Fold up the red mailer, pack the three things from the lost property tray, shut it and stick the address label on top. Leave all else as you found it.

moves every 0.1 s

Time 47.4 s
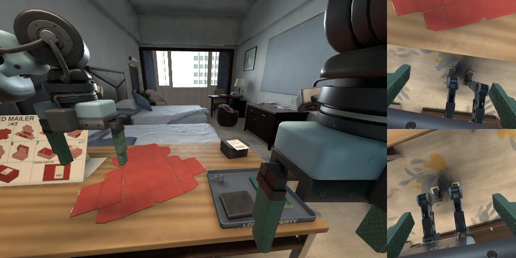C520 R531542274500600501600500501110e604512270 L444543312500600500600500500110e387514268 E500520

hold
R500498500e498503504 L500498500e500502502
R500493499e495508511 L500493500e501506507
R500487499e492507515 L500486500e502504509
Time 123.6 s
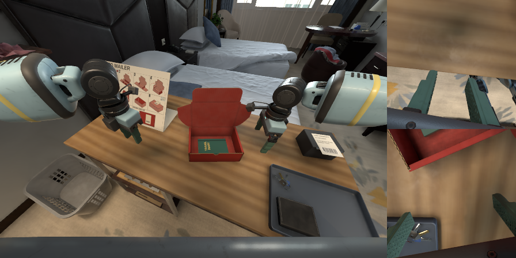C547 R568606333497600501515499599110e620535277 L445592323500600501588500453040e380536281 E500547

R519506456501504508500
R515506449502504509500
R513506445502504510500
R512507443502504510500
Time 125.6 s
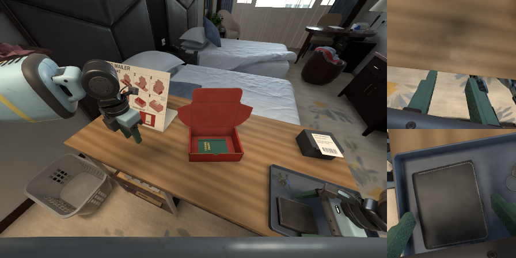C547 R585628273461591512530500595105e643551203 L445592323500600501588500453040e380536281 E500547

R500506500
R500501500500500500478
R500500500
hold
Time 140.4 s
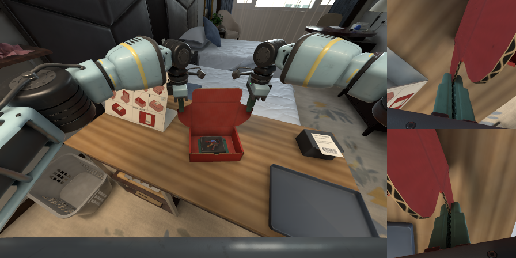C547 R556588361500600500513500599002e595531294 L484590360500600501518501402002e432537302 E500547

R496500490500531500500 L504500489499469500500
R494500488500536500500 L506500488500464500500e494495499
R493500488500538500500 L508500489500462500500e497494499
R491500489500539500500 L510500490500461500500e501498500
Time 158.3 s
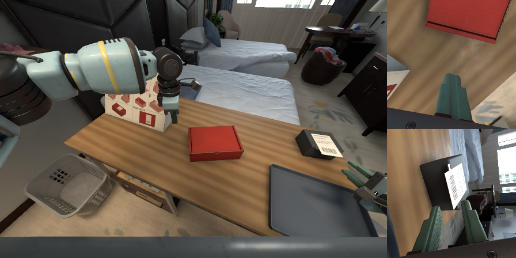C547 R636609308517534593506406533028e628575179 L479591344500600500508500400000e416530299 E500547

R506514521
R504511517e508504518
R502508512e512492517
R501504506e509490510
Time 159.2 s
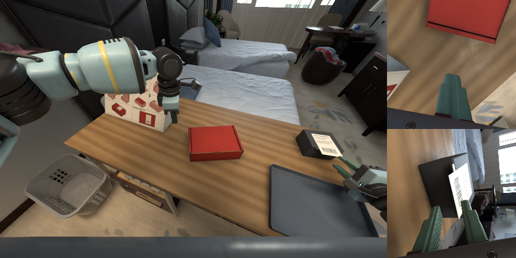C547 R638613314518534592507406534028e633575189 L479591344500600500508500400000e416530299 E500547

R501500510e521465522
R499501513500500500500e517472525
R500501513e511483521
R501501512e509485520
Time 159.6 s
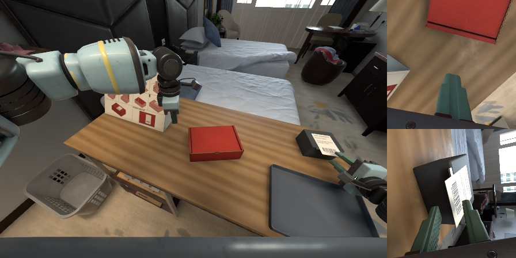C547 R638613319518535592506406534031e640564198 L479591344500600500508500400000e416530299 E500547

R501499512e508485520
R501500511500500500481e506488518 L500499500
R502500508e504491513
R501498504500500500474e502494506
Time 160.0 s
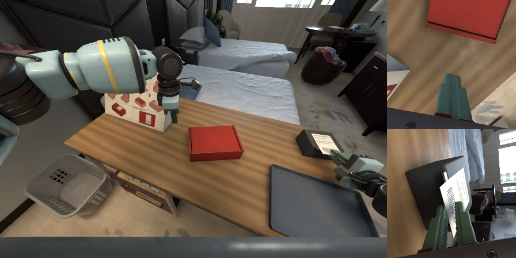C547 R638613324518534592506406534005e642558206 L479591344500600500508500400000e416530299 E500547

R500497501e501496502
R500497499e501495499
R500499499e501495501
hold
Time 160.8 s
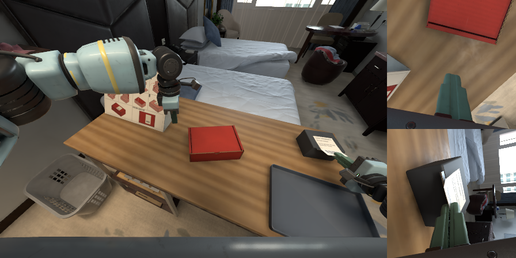C547 R637609316518535592506406534000e642556201 L479591344500600500508500400000e416530298 E500547

R488478440
R489477448
R489480462
R487483477
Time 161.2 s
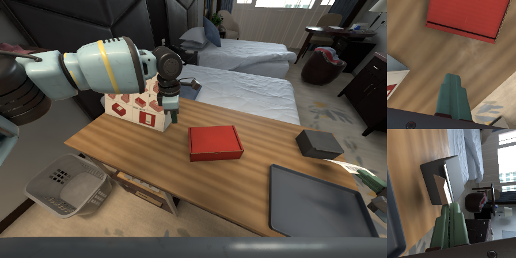C547 R632600297518535592506406534000e633551177 L479591344500600500508500400000e416530299 E500547

R483485491497499501500
R479487505493497501500
R474490522490496501500
R470492535488496501500e523480556
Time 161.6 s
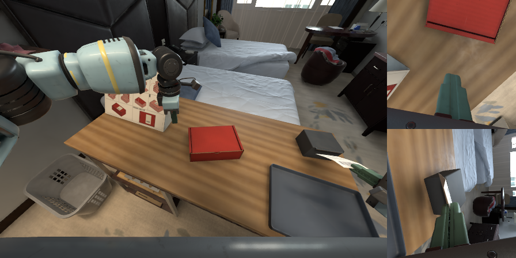C547 R622595302514546588505411545000e636539184 L479591344500600500508500400000e416530299 E500547

R465494543487495501500
R463493547487495501500
R462493548487496501500
R463492548487496501500
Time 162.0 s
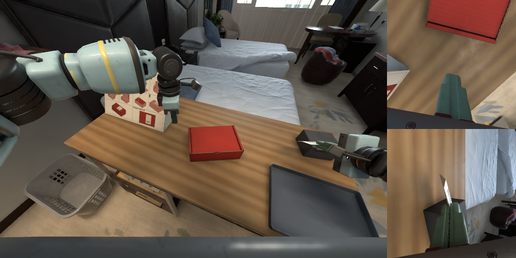C547 R605592322507562578502422562000e644541213 L479591344500600500508500400000e416530299 E500547

R463492549486495501500
R462492548486495501500
R461492547486495501500e481516576
R460492545486495501500e474508573
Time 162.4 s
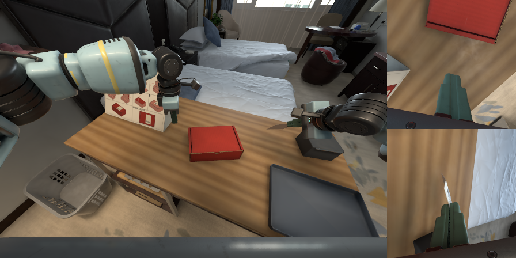C547 R589588343501578563498437578000e640551246 L479591344500600500508500400000e416530299 E500547

R459493537487495501500
R457498526489495501500
R458500515499497501500
R459502506510499501500
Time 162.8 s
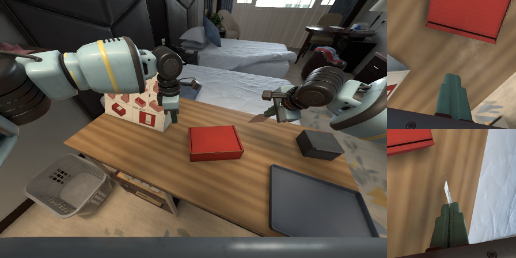C547 R572587353496584554494446584000e628553269 L479591344500600500508500400000e416530299 E500547

R459505495517500501500
R457507487519499501500 L504500500
R456508481519499501500 L521504505501500497500
R454509478519500502500 L540508510501500494500
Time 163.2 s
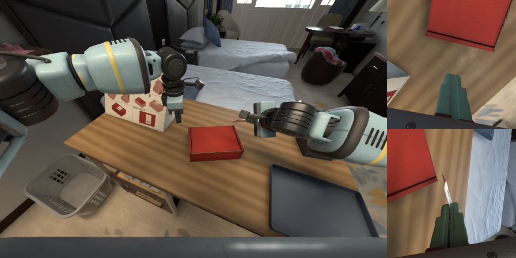C547 R551590347495564576494423564000e625561272 L485592346503600501508501400000e419531300 E500547

R455510477518500502500e481526513 L550509511500500494500e540511506
R456509477518500501500e476528514 L551508511501500494500e542509505
R460510478518500501500e473532512 L550509511501500493500e542512502
R465514481516500502500e474533508 L549509512501500493500e543513500
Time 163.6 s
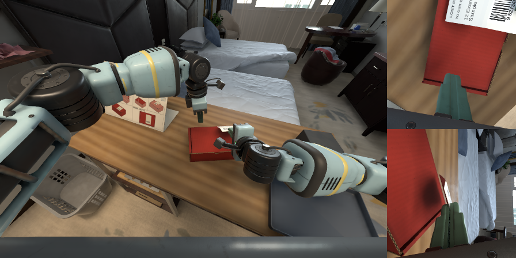C547 R534595338494544589496410544000e614574278 L505595350511599501507500400000e437536302 E500547

R476520487511500501500e480528503 L545509511501500493500e542513497
R485524492506500500500e487521499 L539508509501500494500
R492525496 L528510507501500496500
R497524498 L519515505501500497500
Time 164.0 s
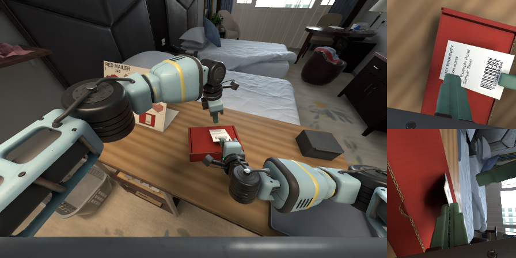C547 R526606334493534594497406534000e607584278 L522600354520598501507500400000e454542300 E500547

R500520499 L511522504
R500516499500499500500 L506527502
R500509500 L503518501
L500506500
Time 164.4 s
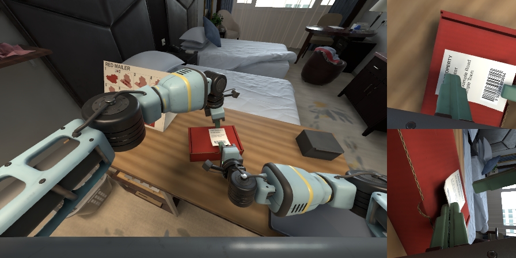C547 R526611333493534594497406534000e607587275 L525609355521598502507500400000e459548299 E500547

L499500500
hold
L500502500
L500512500
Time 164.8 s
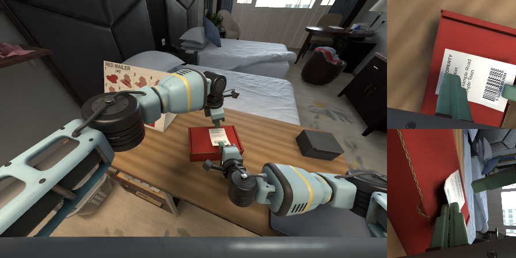C547 R526611333492534594497406534000e607587276 L524610355521598502507501400000e459548299 E500547

L500521500
L500520501
L501513501
L501506500
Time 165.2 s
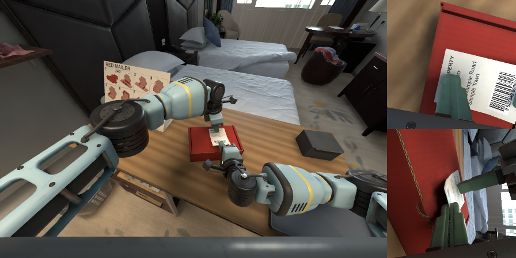C547 R527611334493534594497406534000e607587276 L524616355521598502507501400000e460552299 E500547

R500501500500500500510
R500500500
R500498499
R500497497
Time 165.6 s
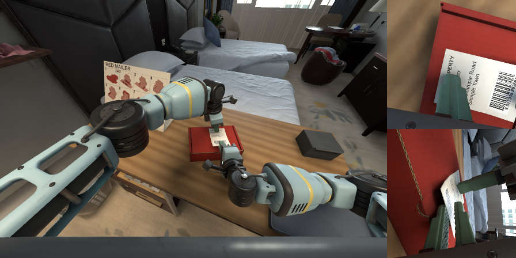C547 R526611333492534594497406534010e607587276 L524616355520598502507501400000e460552299 E500547

R502497493
R505494484
R509489478499500500530e508496495
R517486483492501499500e515485497
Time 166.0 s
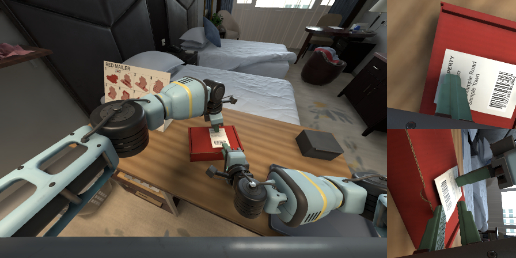C547 R529607326493536593497407536026e610586274 L524616355520598502507501400000e460552299 E500547

R526485492485501499500e523476495 L501504499
R536484501480500499500e531474485 L501498498
R543482505478500498500e533476477 L501492495
R546483507477500498500e528479476 L501490486
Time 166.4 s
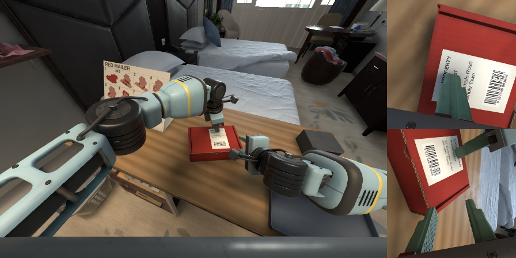C547 R546599326495562578495422562040e622576268 L525614353521598502507501400000e459551299 E500547

R545486509475500498500e520484481 L500493476e476488507
R546488512474500498500e514484489 L500502477
R550486515473500498500e510479497 L500507487
R540489511478500499500e505482502 L501512495
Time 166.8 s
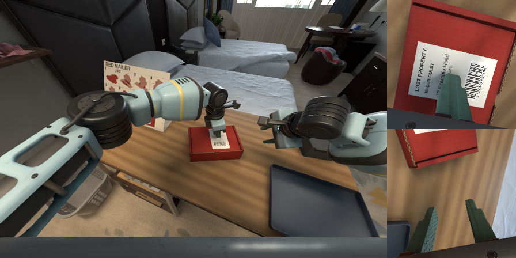C547 R567593331497587549493451587040e629567262 L525615345521598503507501400000e451548301 E500547

R518494504489500500500 L500510499
L500506499
hold
L500501498
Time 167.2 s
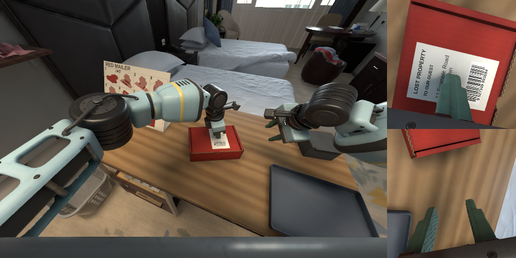C547 R569592332497590544493456590040e630565263 L525616346521598503507501400000e451550301 E500547

R500501501 L500494496
L500489488
L501490477
L501499475e489493502
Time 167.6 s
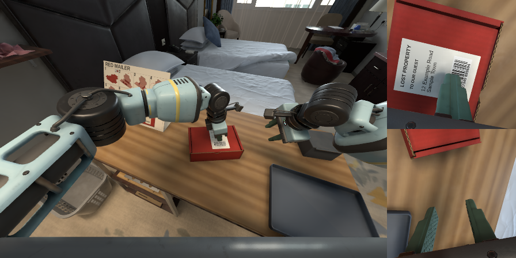C547 R569592332497590544493456590040e630565263 L526613338521598502507501400000e447547302 E500547

L500508485e496497501
L501512495e500504500
L500511499
L500507500
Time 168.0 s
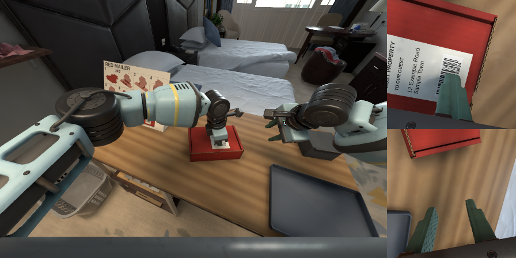C547 R569593332497590544493456590040e630565263 L526616336521598502507501400000e446547302 E500547

hold
L500505500
hold
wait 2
L498487500
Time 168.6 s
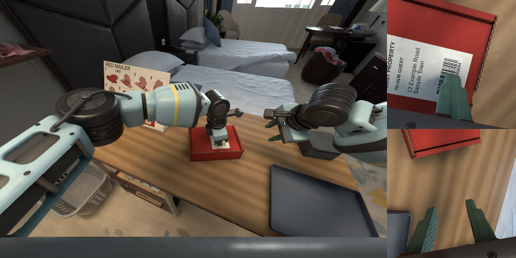C547 R569593332497590544493456590040e630565263 L526616336521598502507501400000e446547302 E500547

L495470501499500501540
L488465502
L480473500500500502500
L469480500500500504500e476481500
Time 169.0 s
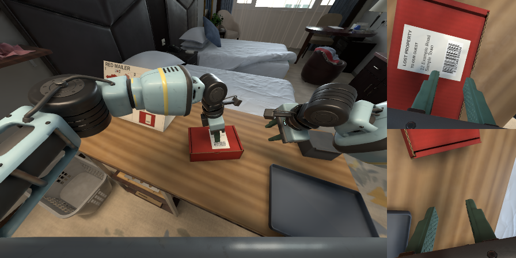C547 R569592332497590544493456590040e630565263 L521604336519598502508501400035e441541302 E500547

L461484500499500505500e471482499
L455486500499500505500e466486498
L452487500499500505500e463488496
L452487500499500505500e464488494
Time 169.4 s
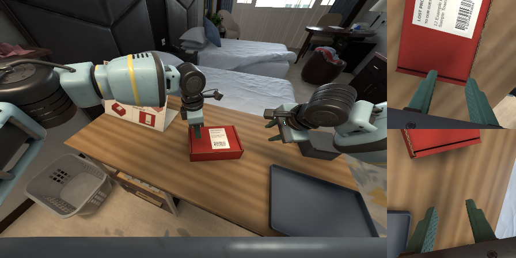C547 R569593332497590544493456590040e630565263 L499596336512599501508501400040e426534301 E500547

L453487500500500505500e466490493
L453488499500500505500e466490491
L452487500499500505500e469489490
L452487500499500506500
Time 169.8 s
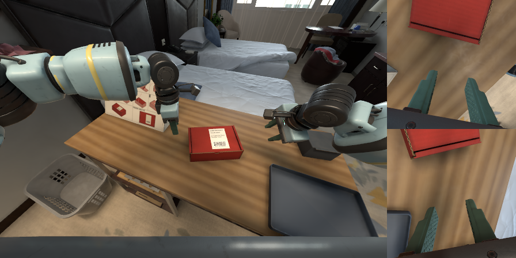C547 R569593332497590544493456590040e630565263 L478591336504600501508501400040e411529297 E500547

L456489500499500505500
L473493500499500503500
hold
L500500500500500501500
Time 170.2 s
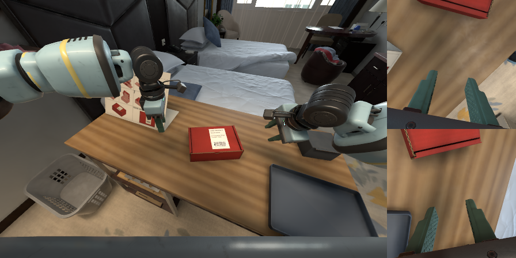C547 R569593332497590544493456590040e630565263 L468589336500600500508500400040e403528294 E500547

hold
hold
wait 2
L501500500
hold
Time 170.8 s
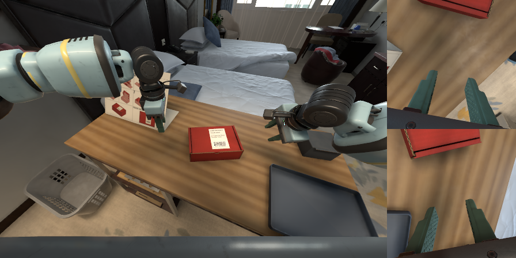C547 R569593332497590544493456590040e630565263 L468589336500600500508500400040e403528294 E500547

hold
hold
hold
hold
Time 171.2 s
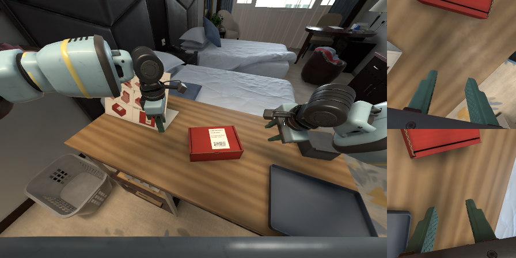C547 R569593332497590544493456590040e630565263 L468589336500600500508500400040e403528294 E500547

hold
hold
hold
hold
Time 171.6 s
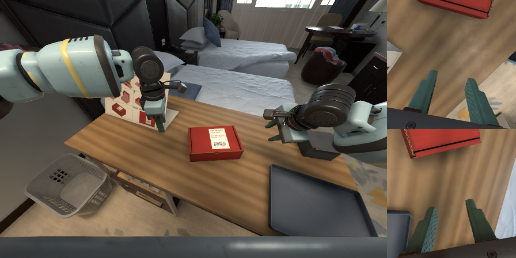C547 R569593332497590544493456590040e630565263 L468589336500600500508500400040e403528294 E500547

done
